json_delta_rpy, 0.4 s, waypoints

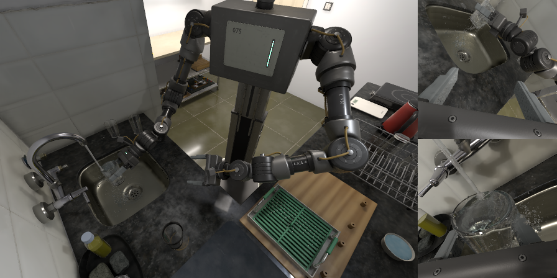R 660 -368 943, 92 -26 -30, -35 -88 -32, 64. L 506 -50 1003, 13 -90 -41, -82 -33 46, 90. Base. Camera 876 198 1637, -63 -31 -72, -46 89 3

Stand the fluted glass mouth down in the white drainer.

{"right": {"position": {"x": -13.5, "y": 13.2, "z": 1.8}, "rotation": {"roll": 35.4, "pitch": -6.9, "yaw": -6.7}, "grip": 0.50}, "left": {"position": {"x": -0.5, "y": 0.4, "z": 0.2}, "rotation": {"roll": 0.0, "pitch": -0.1, "yaw": 0.0}}}
